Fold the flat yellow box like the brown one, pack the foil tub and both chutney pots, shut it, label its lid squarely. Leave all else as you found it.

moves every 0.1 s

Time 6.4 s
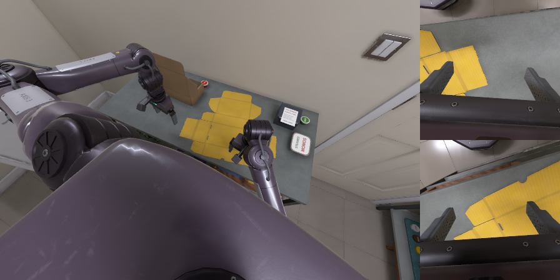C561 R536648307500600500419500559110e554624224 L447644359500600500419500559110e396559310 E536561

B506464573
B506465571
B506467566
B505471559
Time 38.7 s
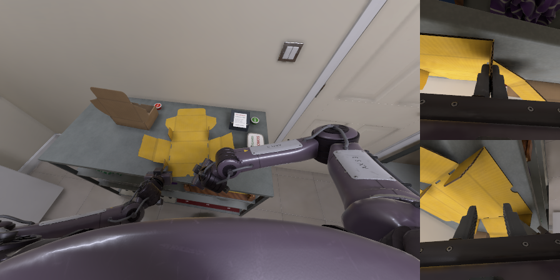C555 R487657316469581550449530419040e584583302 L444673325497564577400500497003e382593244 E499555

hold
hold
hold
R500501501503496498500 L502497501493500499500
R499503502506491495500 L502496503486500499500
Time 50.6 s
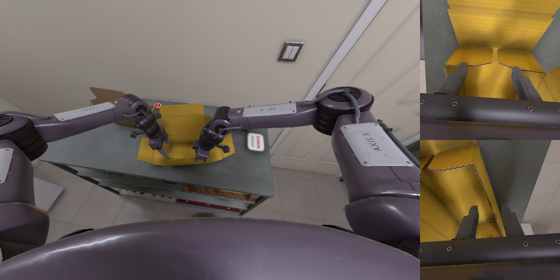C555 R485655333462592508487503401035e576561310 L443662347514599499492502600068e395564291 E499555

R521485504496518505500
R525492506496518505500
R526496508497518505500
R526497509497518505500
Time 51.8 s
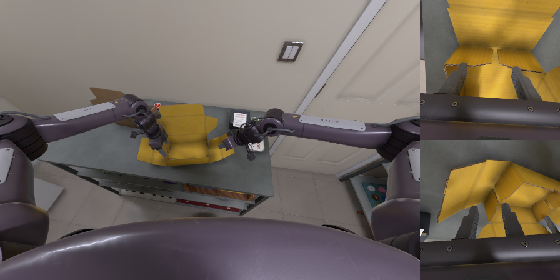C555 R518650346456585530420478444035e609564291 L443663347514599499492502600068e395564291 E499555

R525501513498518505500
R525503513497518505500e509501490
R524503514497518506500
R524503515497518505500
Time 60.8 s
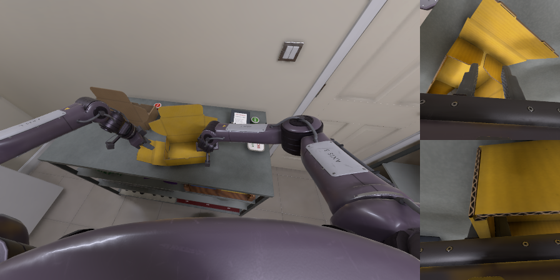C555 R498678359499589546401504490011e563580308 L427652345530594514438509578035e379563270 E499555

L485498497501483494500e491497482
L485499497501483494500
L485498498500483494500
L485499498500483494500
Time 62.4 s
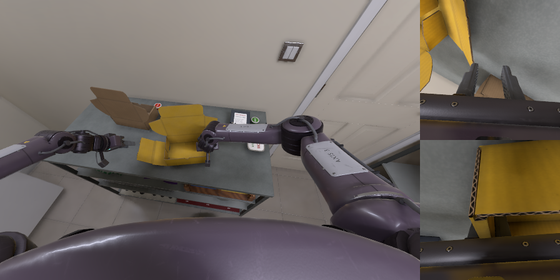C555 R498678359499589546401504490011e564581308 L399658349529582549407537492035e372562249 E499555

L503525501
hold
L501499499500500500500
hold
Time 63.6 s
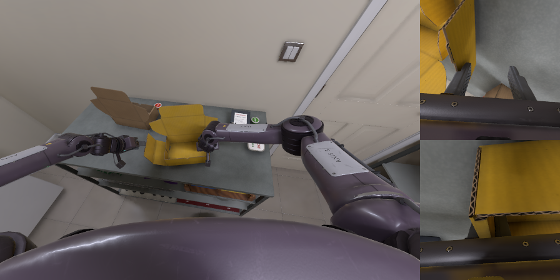C555 R498678359499589546401504490011e564581308 L415658350529581550409539490057e373564253 E499555

L535488502500501502500
L529489503500501502500
L529490503500500503500
L537493503500500506500
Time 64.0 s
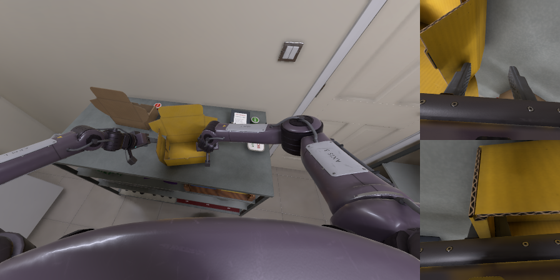C555 R498678359499589546401504490011e564580308 L428654351526583550407536490057e375565258 E499555

L545498504499500510500
L541506504499500511500
L531511502499500511500e520510535
R500503499502500499506 L520515500499500510500
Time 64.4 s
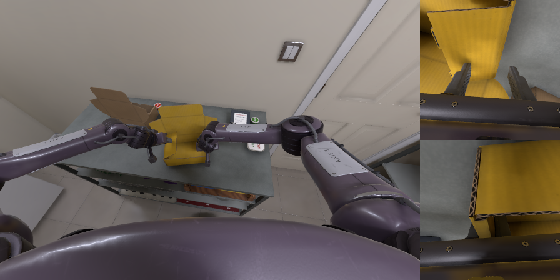C555 R498678359499589546401504491011e563580308 L444656353513586549403521489057e381570272 E499555

L513517500499501509500
L506520499499500508500
L502520499499500508500
L499521498498500507500
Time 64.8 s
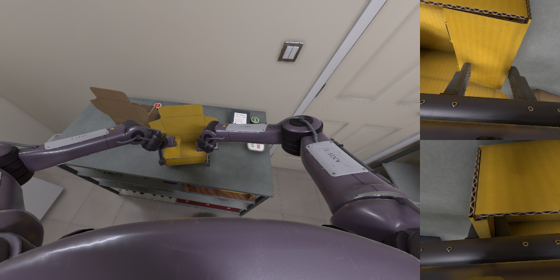C555 R497678359499589546401504491011e563581308 L447663354502588548401508489058e387574279 E499555

L497521498498500507500
L494519498499500507500
L492517498500500506500
L489516498499500505500
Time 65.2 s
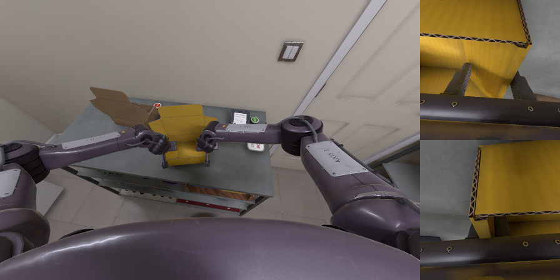C555 R497678359499589546401504491011e563581308 L445672353493588547401498489057e391577282 E499555

L489514498
L493508499500500502500
L497503499e503498504
hold
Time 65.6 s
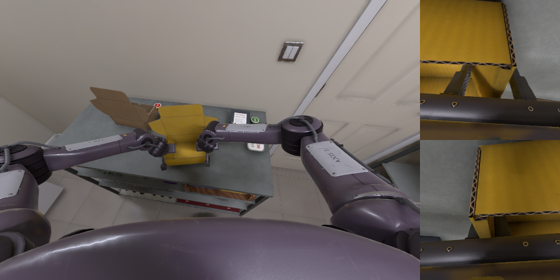C555 R497678359499589546401504491011e563581308 L442676353490588546401495490058e391578282 E499555

hold
hold
L499500501
L498500502500500500460
L498499502500500500460
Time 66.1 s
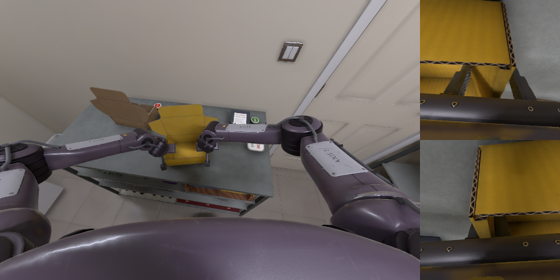C555 R497678359499589546401504491011e563581308 L442676353491588546401495490058e391578283 E499555

L499499501500500500460
L500499500500500500460
L499499499500500501460
hold
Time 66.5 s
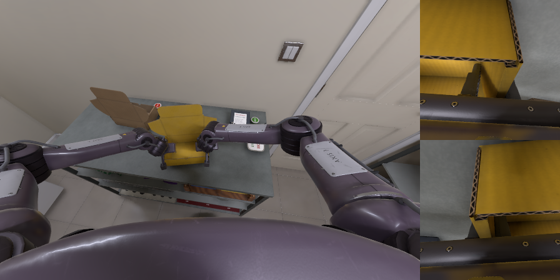C555 R497678358499589546401503490011e563581308 L442676353493589546400497491024e391577282 E499555

hold
L498501499500499503500
hold
hold
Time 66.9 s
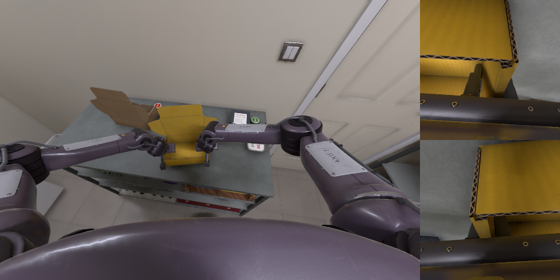C555 R497678358499589546401504490011e563581308 L442676353493589546400497490022e391577282 E499555

hold
hold
hold
hold
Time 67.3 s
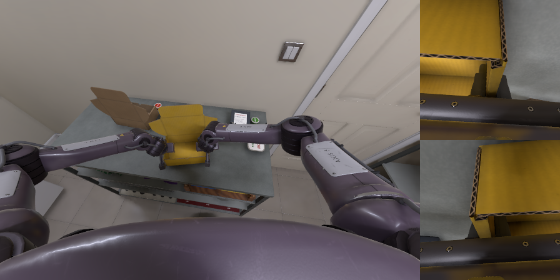C555 R498678359499589546401504490011e564581308 L441676354493588546400498490009e391577281 E499555

L501505499500500507497
L500510499500500509500
L499514498
L500519498500499506506
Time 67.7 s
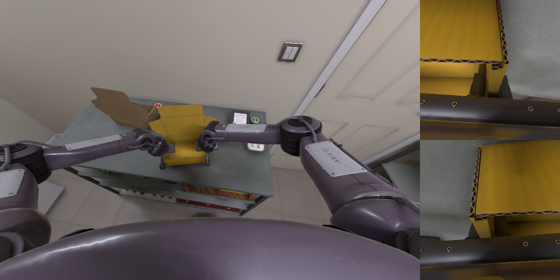C555 R497678360499589546401504491011e563581309 L441677355490588547401494491013e392578283 E499555

L500523498499499505506
L500522498498499504506
hold
L501519498
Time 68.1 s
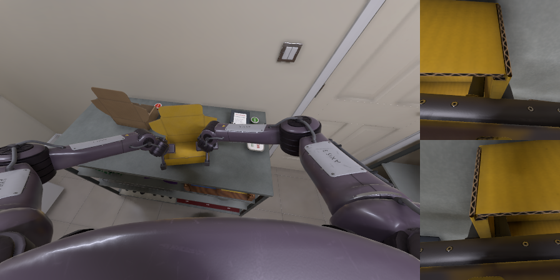C554 R497678360499589546401504491011e562581309 L440678355489588545401493491013e393579285 E499555

hold
L501517499
L502510499501499501500
L503504499502499498500
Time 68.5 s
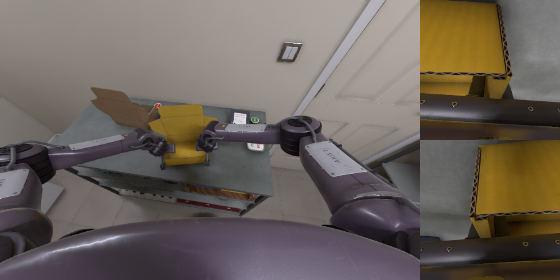C555 R497678360499589546401504491011e562581309 L440678354490589544401494490013e393579284 E499555

L504502500
R502503499 L504502500502501500506
hold
L503502500502501501500
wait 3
R502503499502500499525 L503502500502501501524
hold
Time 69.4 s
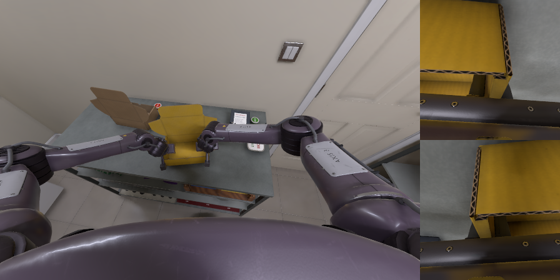C555 R497678359499589546401504491011e563581308 L441678353491589545401495489012e392579282 E499555

hold
hold
hold
hold
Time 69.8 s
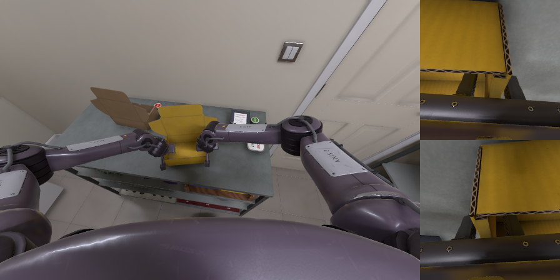C555 R497678359499589546401504491036e563581308 L441678354491589545401495490036e392579283 E499555

hold
hold
R501492499 L503491499
R500472499 L502469499e494488499
R501454500 L500450498501500499500e488479496
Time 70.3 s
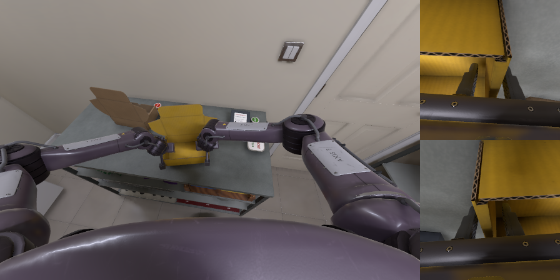C555 R497673358500589547401505491036e565578308 L441672353491589546401495490036e390576281 E499555

R503447500 L497444493501500498500e485477491
R514456500500501500540 L488454485501500496500
R531470503499504500540 L475471474501500494500
R544485504498507501540e532490495 L467485466500500493500
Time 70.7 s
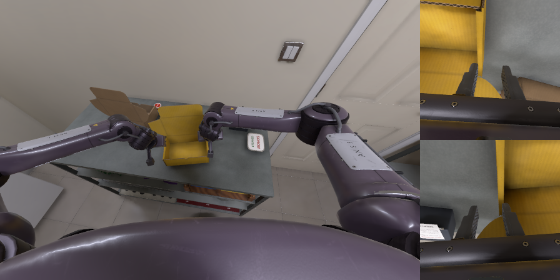C555 R504654359501588547400505493038e573571309 L435653347496588547400501490036e380567270 E499555

R550496505498508501540e534493492 L465493464500500493500
R552502505498508502540e534496489 L464497463501500493500
R552502505498509502540 L463498462501500493500
R552502505498509502534 L472498470501500495500
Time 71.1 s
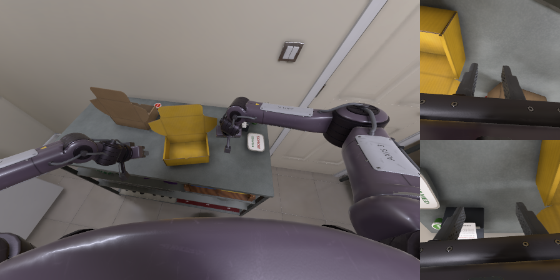C555 R526654362504590544400502506085e589568304 L419651331506588547401512490036e371558244 E499555

R551502505498509502500 L487498486
R552503505498508501500e526496485
R552504506498507501500e526495484
R552503506499505501500e524495483 L501501500
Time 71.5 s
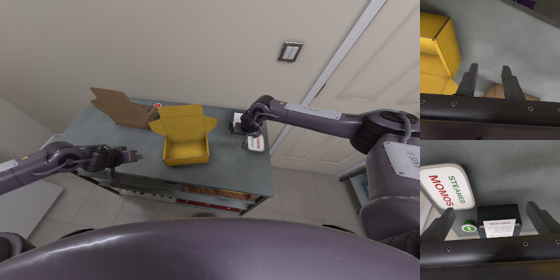C555 R548655365507591540402500518110e602567297 L415651328507587548401514490036e370556239 E499555

R550503504
R542511501
R530527497
R517528496
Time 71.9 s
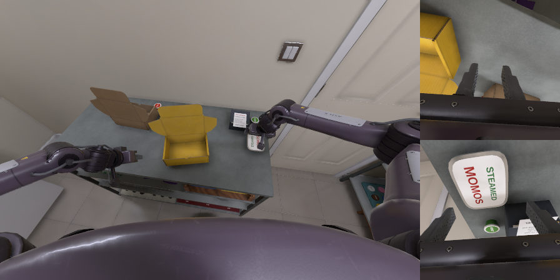C555 R566661366508592540402500520110e610567290 L415651328507587548401513490036e370556239 E499555

R506514498
R501502500
hold
hold
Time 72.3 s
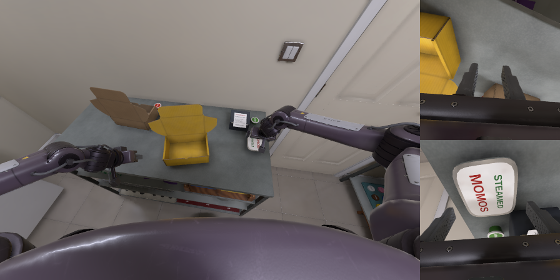C555 R568665366508591540402500519110e610569289 L415651328507587548401513490036e370556239 E499555

hold
R502509501
R502519504500498500500
R502523504500497500500e491508506
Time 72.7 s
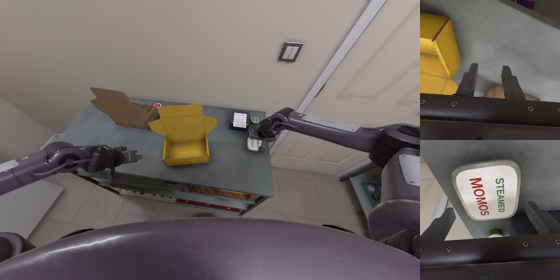C555 R568669367507592540402500518110e609571290 L415651328507587548401513490036e370556239 E499555

R502521504501498500500e491507506
R501518502501498500500
R501513500500498500497
R501506500
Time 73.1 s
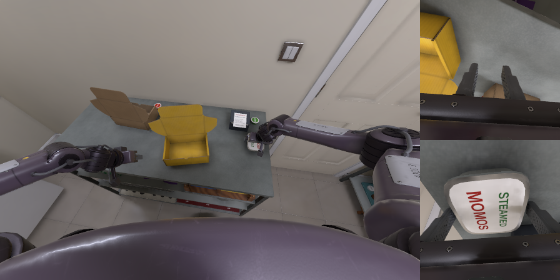C555 R568678368506591540401500515110e606574291 L415652328507587548401513490036e370556239 E499555

R500503499
hold
hold
R501499499500500500497
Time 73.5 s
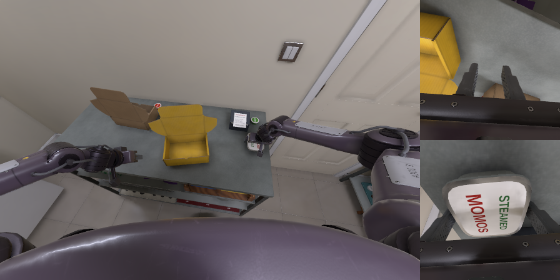C555 R568679369506591540401500515107e606574292 L415652328507587548401513490036e370556239 E499555

hold
R501499499500500500497
hold
R500499499500500500497
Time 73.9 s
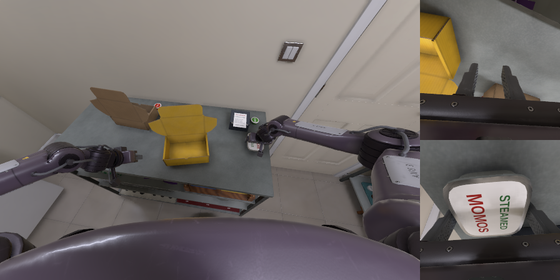C555 R568679369506591540401500515101e606574292 L415652328507587548401513490036e370556239 E499555

hold
R500499499500500500497
hold
R500499499501500500497
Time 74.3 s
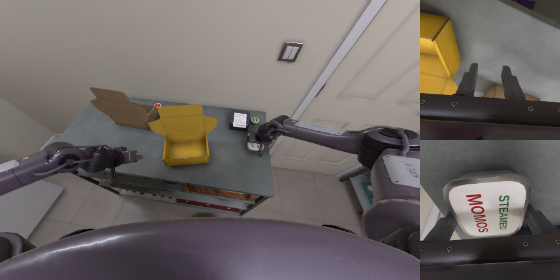C555 R568679368506592540401500515097e606574292 L415652328507587548401513490036e370556239 E499555

hold
R501487498500500500497
R501464497
R500447498e513477495
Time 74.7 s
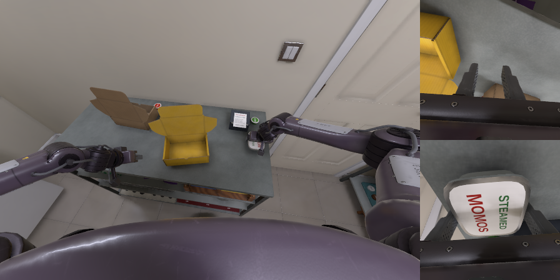C555 R568672368506591540401500515095e608571290 L415652328507587548401513490036e370556238 E499555

R500442496500500500497e511475496
R500455496
R500478498
hold
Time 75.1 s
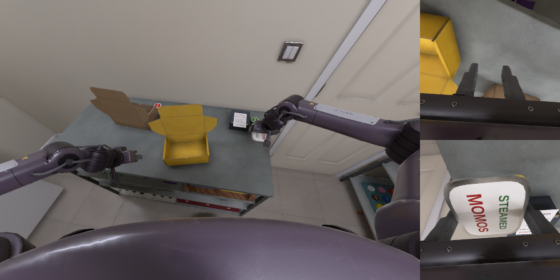C555 R568654367506591540401500515095e612564289 L415651328507587548401513490036e370556239 E499555

hold
hold
hold
B500500501
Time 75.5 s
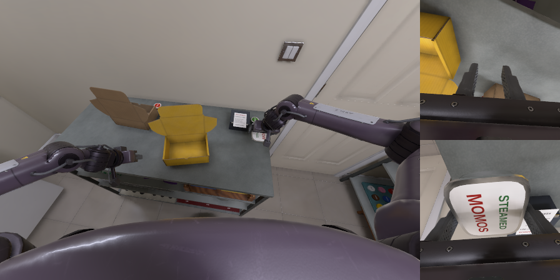C555 R568654367506591540401500515095e612563288 L415651328507587548401513490036e370556238 E499555

B502497510
B506491527
B511485545
B514482556
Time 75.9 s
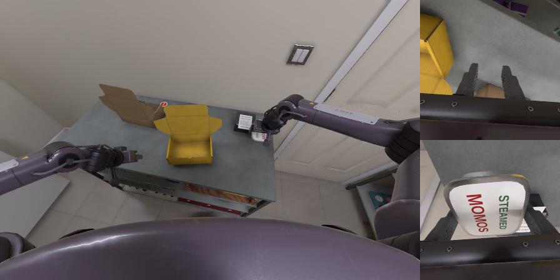C555 R568654368506591540401500515095e613564289 L415651328507587548401514490036e371557240 E499555

B515481559
B514482555
B511486545
B507491530
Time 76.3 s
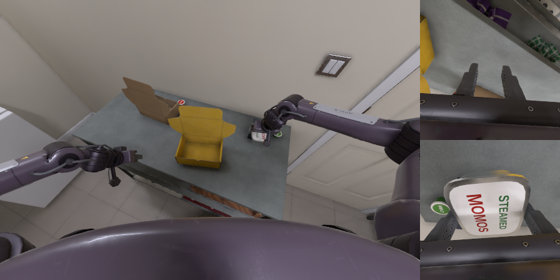C555 R568654367506592540401500515095e611563288 L415651328507588548401513490036e369556238 E499555

hold
hold
hold
L500499499
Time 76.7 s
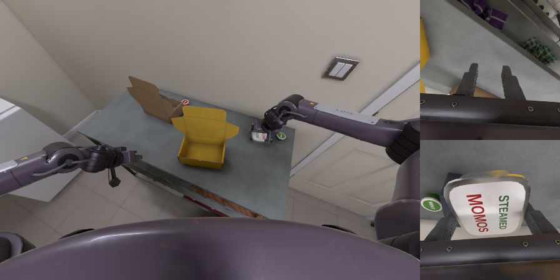C555 R568654367506591540401500515095e612563288 L415651328507587548401513490036e370556239 E499555

hold
hold
hold
hold
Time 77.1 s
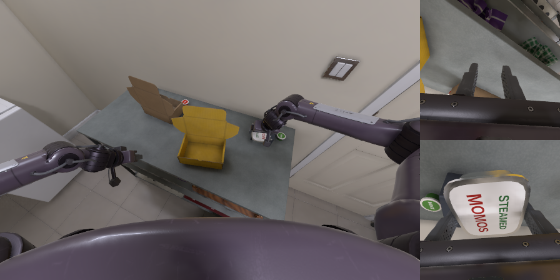C555 R568654367506591540401500515095e612563288 L415651328507588548401513490036e370556238 E499555

hold
R493498477
R485498457
R481499449
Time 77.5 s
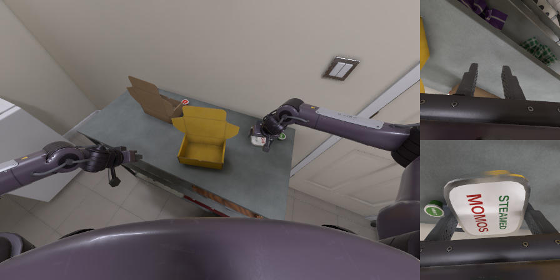C555 R565654358506591540401500515095e615564285 L415651328507587548401513490036e370556238 E499555

R478499452e504501495
R468499465e491502510
R457499479e478506524
R450499493e465509533
